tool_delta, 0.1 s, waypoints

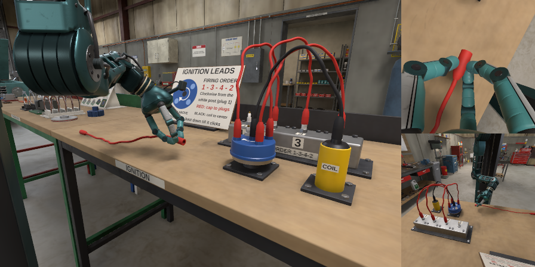R -76 167 588, 45 86 -26, -60 7 -80, 7, tips 0 -24 151, 4 2 152, -6 3 153. Base. Camera 234, 0 25 97, 100 0 0

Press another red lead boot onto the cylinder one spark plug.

R495474494513489507519t500525487i467481468m535480467 B500500500
